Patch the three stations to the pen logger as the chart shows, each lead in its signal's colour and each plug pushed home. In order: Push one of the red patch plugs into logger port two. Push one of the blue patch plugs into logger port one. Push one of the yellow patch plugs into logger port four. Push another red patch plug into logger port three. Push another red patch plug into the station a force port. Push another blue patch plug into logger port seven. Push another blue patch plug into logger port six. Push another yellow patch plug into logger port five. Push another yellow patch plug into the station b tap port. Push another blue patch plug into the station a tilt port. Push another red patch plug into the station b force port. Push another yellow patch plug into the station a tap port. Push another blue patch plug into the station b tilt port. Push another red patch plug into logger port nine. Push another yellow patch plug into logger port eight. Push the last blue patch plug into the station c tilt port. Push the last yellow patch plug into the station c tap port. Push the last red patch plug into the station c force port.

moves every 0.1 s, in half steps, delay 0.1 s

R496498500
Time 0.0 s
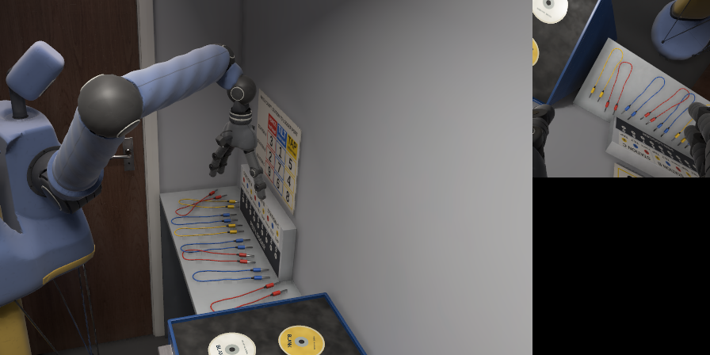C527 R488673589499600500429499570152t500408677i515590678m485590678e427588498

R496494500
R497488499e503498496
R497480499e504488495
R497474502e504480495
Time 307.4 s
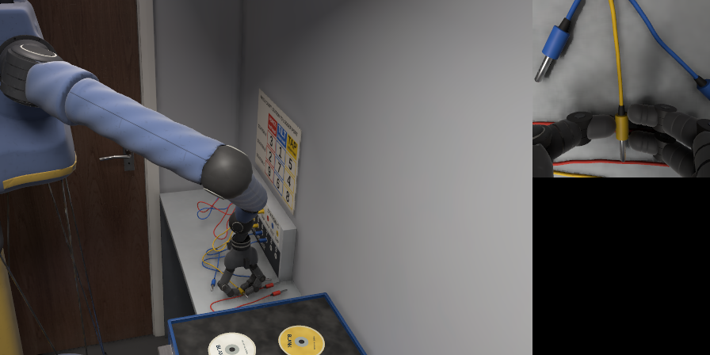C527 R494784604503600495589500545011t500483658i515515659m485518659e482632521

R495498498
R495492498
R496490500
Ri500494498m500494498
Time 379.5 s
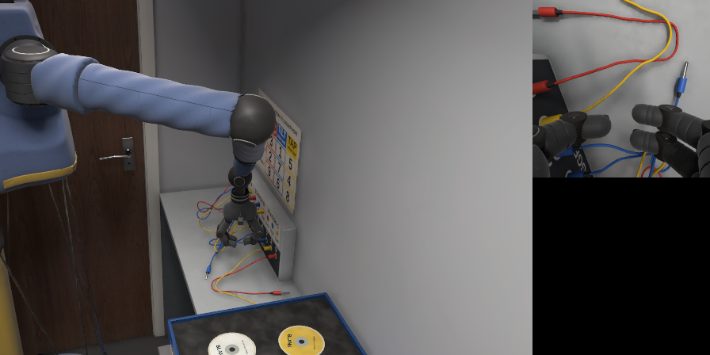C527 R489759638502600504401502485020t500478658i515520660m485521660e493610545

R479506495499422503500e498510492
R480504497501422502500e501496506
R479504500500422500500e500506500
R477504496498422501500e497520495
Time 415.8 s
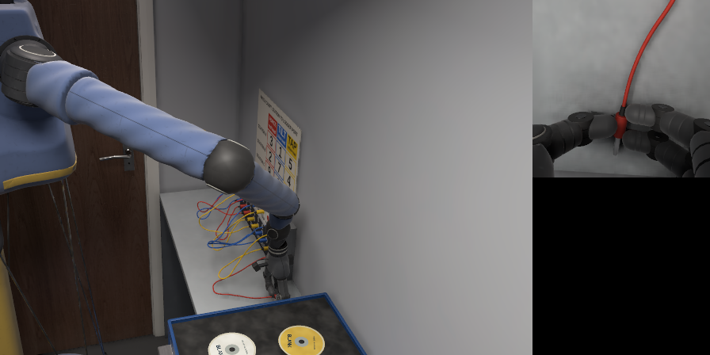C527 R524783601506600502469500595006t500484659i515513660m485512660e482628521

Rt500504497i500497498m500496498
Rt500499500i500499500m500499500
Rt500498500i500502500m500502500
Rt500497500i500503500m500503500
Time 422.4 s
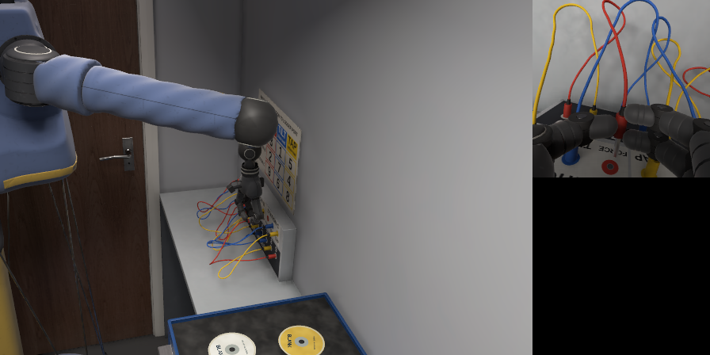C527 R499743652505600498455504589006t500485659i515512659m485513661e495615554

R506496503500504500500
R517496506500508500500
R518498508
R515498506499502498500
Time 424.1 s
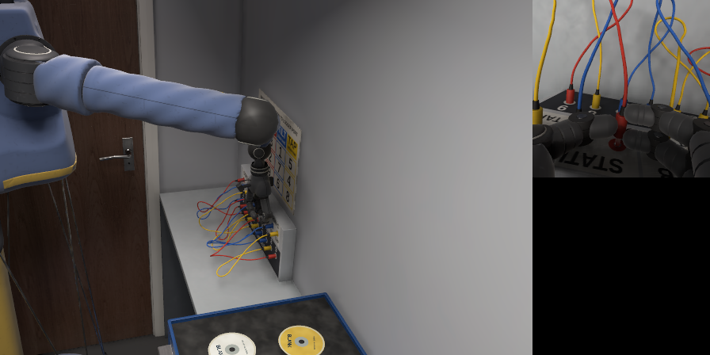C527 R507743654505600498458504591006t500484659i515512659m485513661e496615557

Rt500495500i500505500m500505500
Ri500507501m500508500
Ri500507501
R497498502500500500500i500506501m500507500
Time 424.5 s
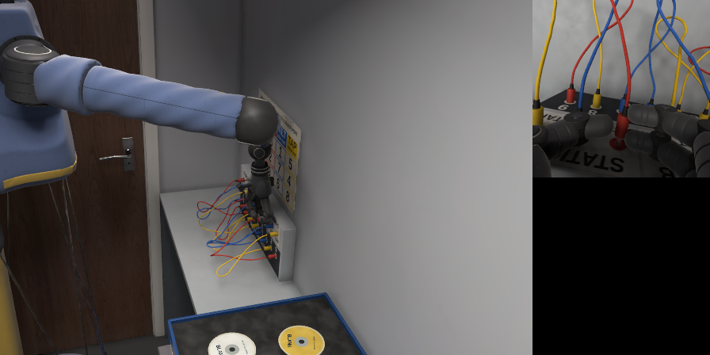C527 R507743654505600498458504591016t500479659i515519660m485517659e496615557

Ri500501501m500507501
R492500502500502500500i500499500
R483502498499506498500i500498500e500500500
R472504495500512496500m500504502
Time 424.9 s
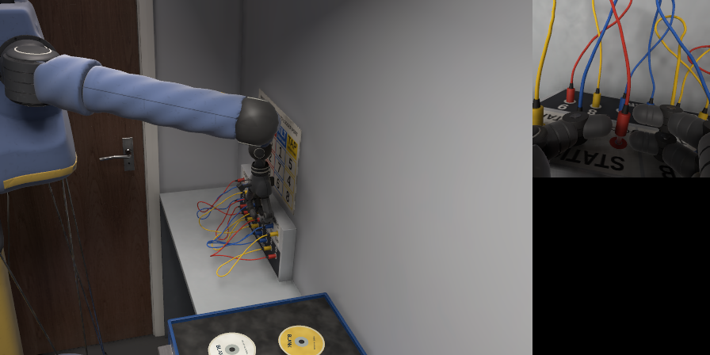C527 R506743654505600498460504592019t500479659i515520660m485521659e496614556

R469504494500514496500
R472506495500512496500
R483504498m500501502
Rm500499501
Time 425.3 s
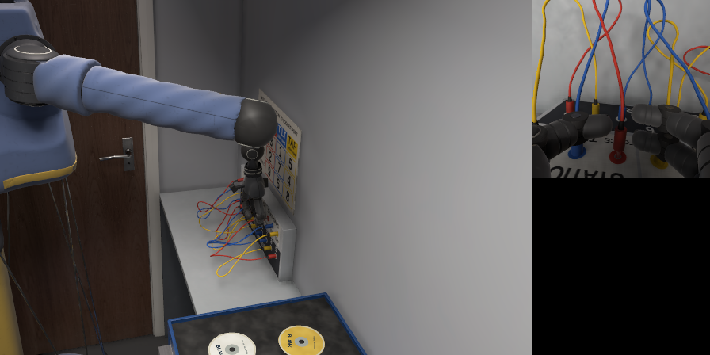C527 R502744653508600499468504595020t500479659i515520660m485523660e495616554

Rm500498501
Rt500504500i500496500m500495500
Rt500505500i500495500m500494499
Ri500495500m500493499
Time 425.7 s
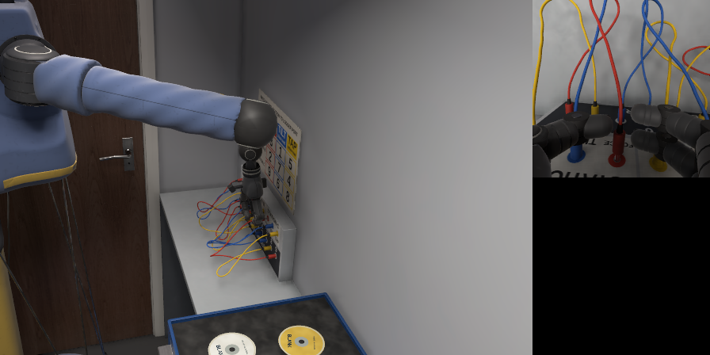C527 R502744653508600499468504595014t500482659i515517660m485519661e495616554

R497498499t500504500i500495500m500494499
Ri500495500m500495500
Rt500503500i500495500m500495500
Rt500504500i500495500m500500499
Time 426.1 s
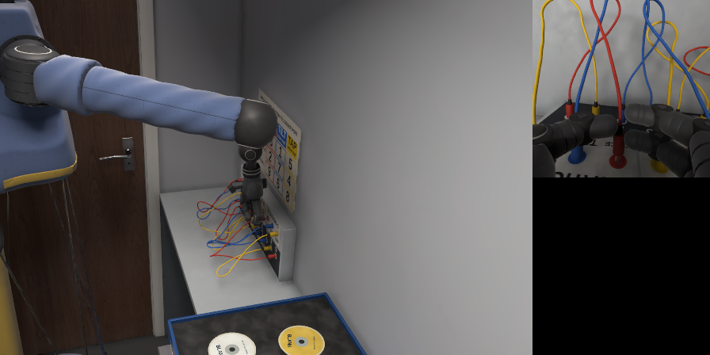C527 R502744653508600498468504595004t500486659i515511660m485513661e495616555

Rt500504500i500495500m500501500
Rt500500499i500499499m500498499
Rt500502498i500498499m500494499
hold
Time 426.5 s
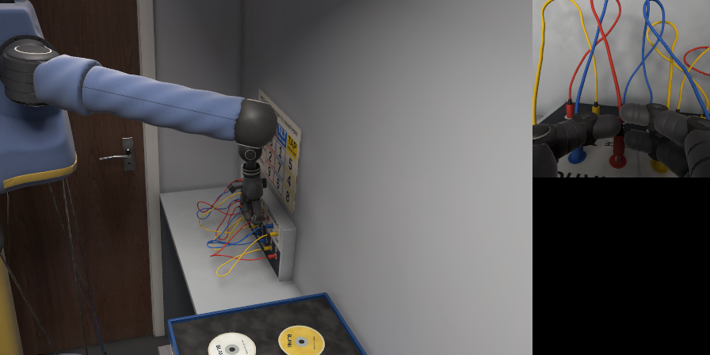C527 R502744653508600498468504595000t500488659i515508660m485513660e495616555

Rt500503498i500498499m500495498
hold
R503498501500502500500
R509496504
R515496506m500495498
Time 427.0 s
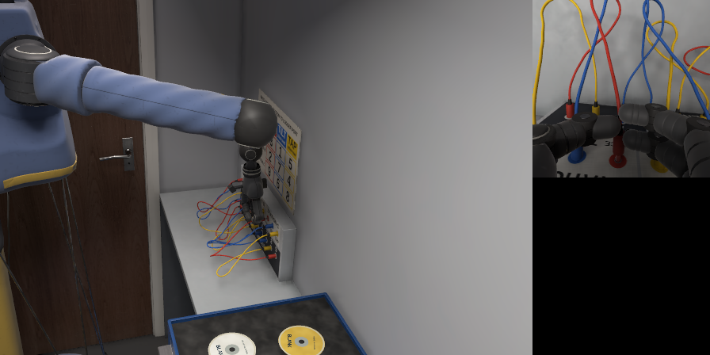C527 R502743653508600498469504595000t500488658i515507659m485513661e495616555

R517498506
R517498506
R520498507
R524500510
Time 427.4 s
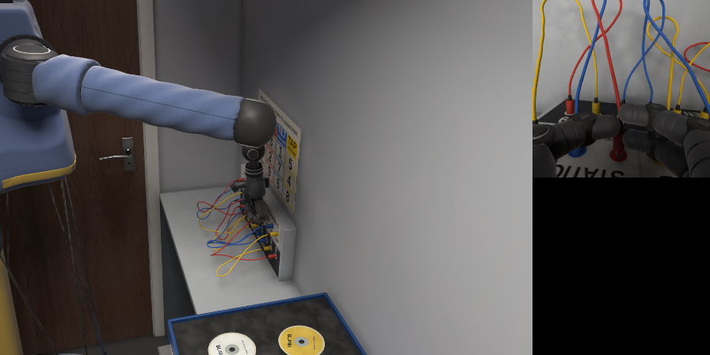C527 R505743654508600499468504595000t500487659i515507659m485513661e495616555

R524500510
R517500506
hold
R505500502
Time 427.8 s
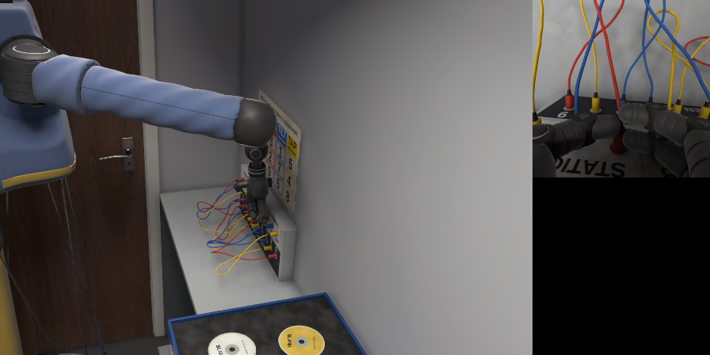C527 R506743654508600499468503595000t500487659i515507659m485513661e495616556

R498500501
R495500498
R490500499
Rt500500499i500503500m500498498
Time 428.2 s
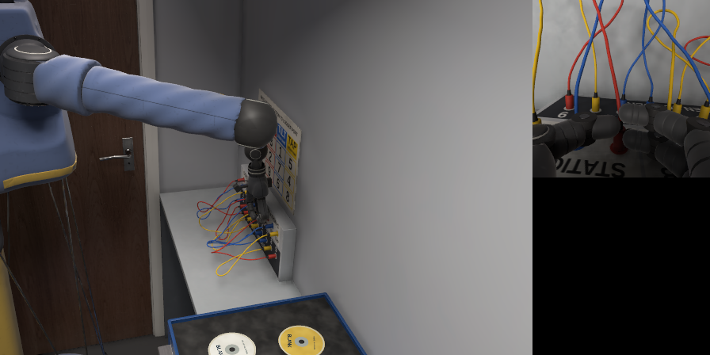C527 R506743654508600499469503595000t500487659i515507659m485513661e495616555

Rt500495500i500509501m500504499
Rt500491501i500513501m500508499
Rt500492501i500511501m500508500
Rt500495500m500508501
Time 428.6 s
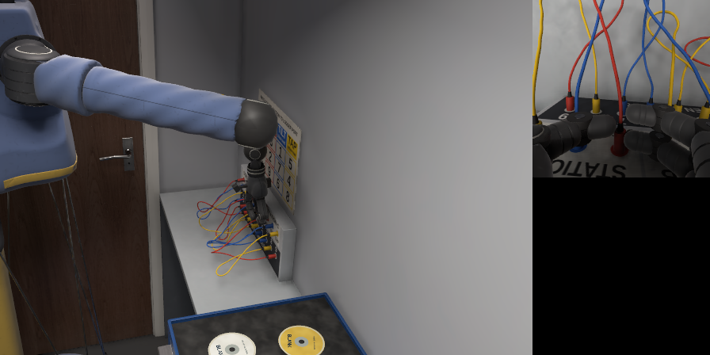C527 R505743653508600499469504595014t500480659i515518660m485515658e495616555

Rm500508502
Rm500508502
Rm500509503
Rm500509503
R496498505m500510504
R496492505m500510504
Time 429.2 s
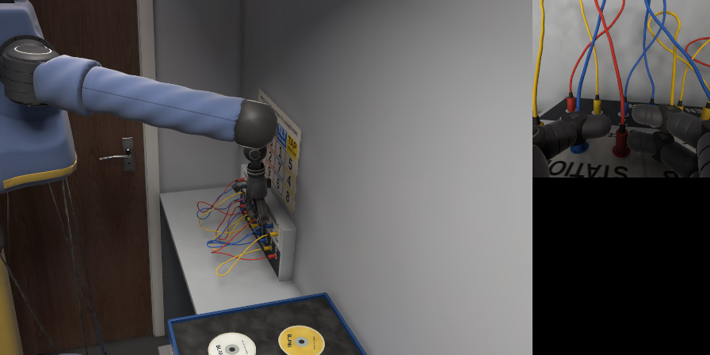C527 R505743653508600499469504595019t500478659i515520660m485518658e495616555

R496488505m500510504
R496490505
Rm500502501
Rm500495499
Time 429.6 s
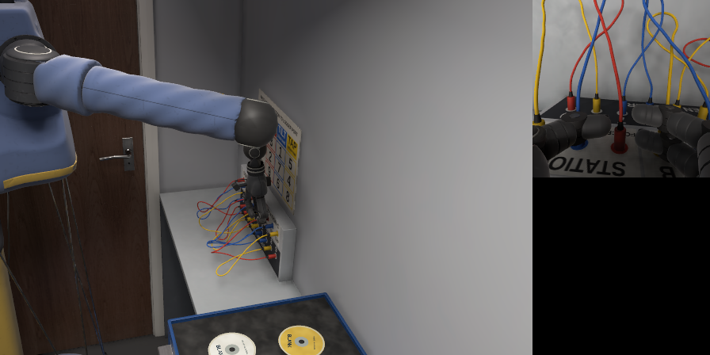C527 R505742654508600498469504595024t500478659i515520660m485527662e495615555

Rm500494498
hold
Rm500497499
R493486499e501488497
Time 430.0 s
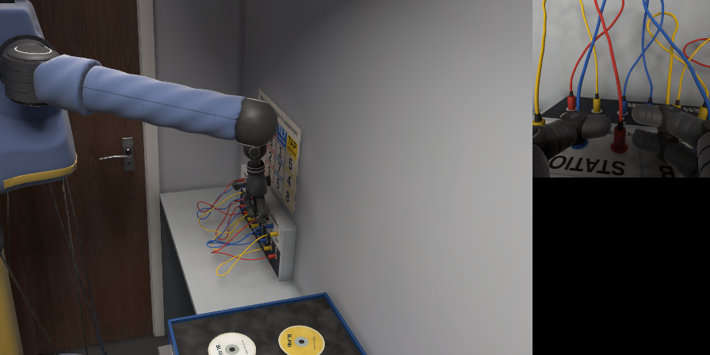C527 R505742654508600498469504595021t500478659i515520660m485522661e495615555

R487466498
R474446494
R457434489
R446422484499500503500
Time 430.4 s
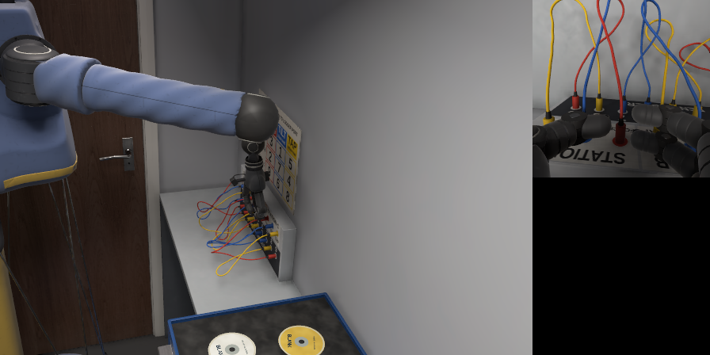C527 R501734652508600498469504595020t500478659i515520660m485521660e495609552

R441408485500500504500e494456469
R443402484500500509500t500492500i500509500m500508500e493450467
R447402486501500511500t500485501i500515501m500515501e491454464
R455414488501500511500e491452471
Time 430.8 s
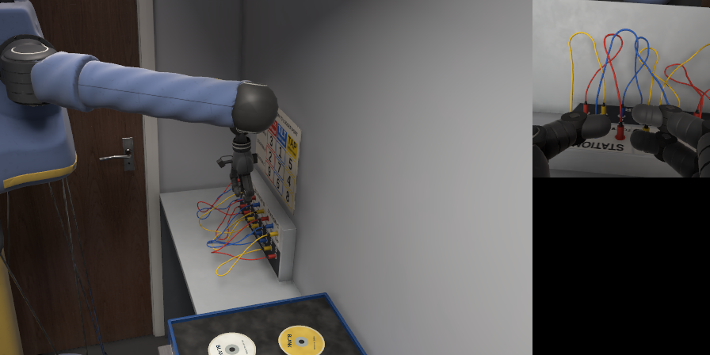C527 R488711648504600500469501595034t500471659i515527661m485527661e494599544

R466434492500500509500e492448482
R477458496e494458494
Re497480499
hold
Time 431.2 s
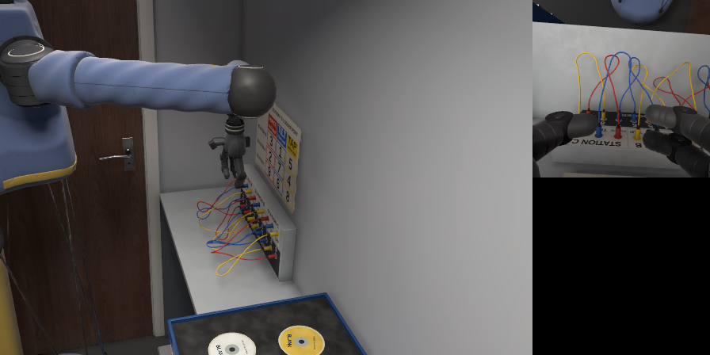C527 R483702646501600501468500595050t500463660i515535661m485535661e493590543

R498498501499500503500
hold
R496496500
hold
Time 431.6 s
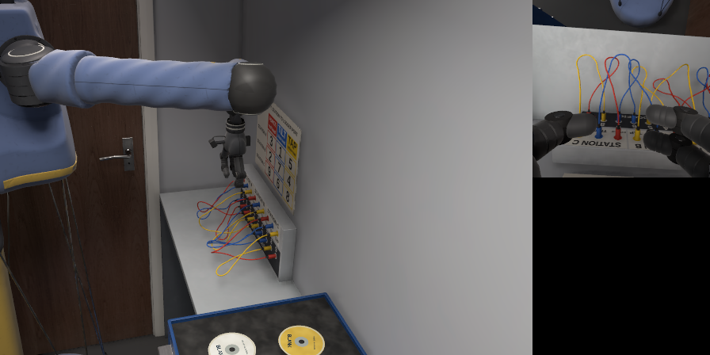C527 R483702646500600500468500595050t500463660i515535661m485535661e492590542

hold
hold
hold
hold
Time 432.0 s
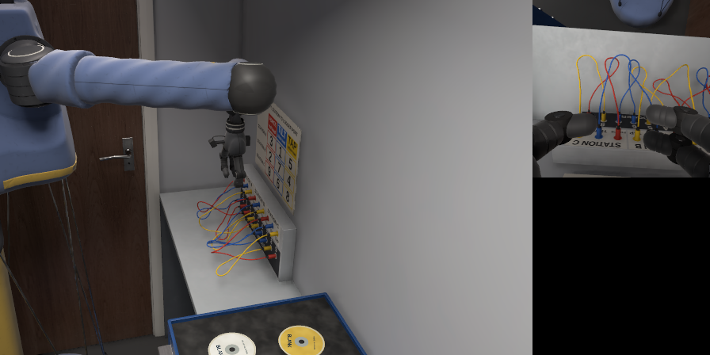C527 R483702646500600500468500595050t500463660i515535661m485535661e493590543

hold
hold
hold
hold
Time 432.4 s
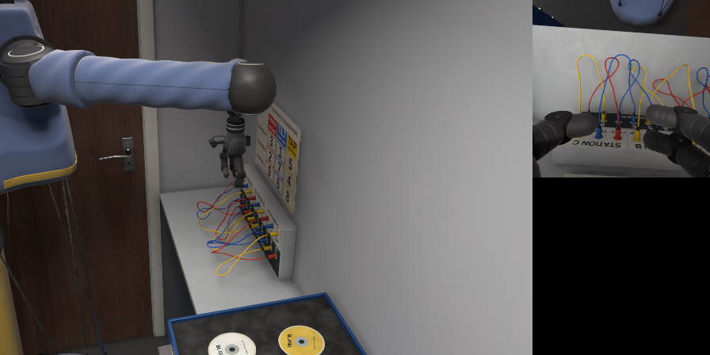C527 R483702646500600500468500595050t500463660i515535661m485535661e493590543

done
